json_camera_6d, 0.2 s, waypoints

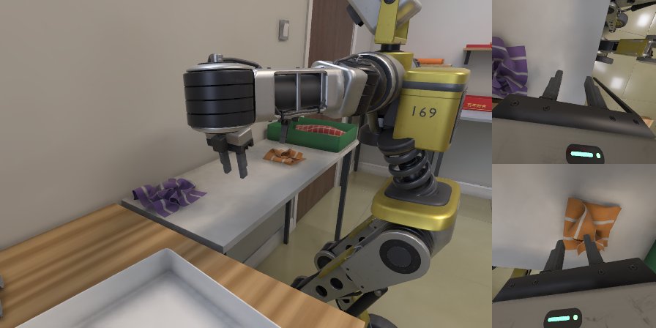R 144 -97 1159, -10 92 38, 28 -34 90, 37. L -28 16 774, 14 84 52, 79 22 -57, 42. Base. Camera 413, 1 -94 -35
{"right": {"position": [0.144, -0.097, 1.159], "rotation": [-0.953, -0.201, 0.224, 0.283, -0.341, 0.896], "gripper": 0.037}, "left": {"position": [-0.028, 0.016, 0.774], "rotation": [0.595, -0.492, 0.636, 0.791, 0.216, -0.572], "gripper": 0.042}, "base": [0.000, 0.000, 0.000]}

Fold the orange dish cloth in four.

{"right": {"position": [0.136, -0.086, 1.153], "rotation": [-0.913, -0.194, 0.360, 0.406, -0.320, 0.856], "gripper": 0.037}, "left": {"position": [-0.028, 0.016, 0.774], "rotation": [0.595, -0.493, 0.635, 0.791, 0.216, -0.572], "gripper": 0.042}, "base": [0.000, 0.000, 0.000]}
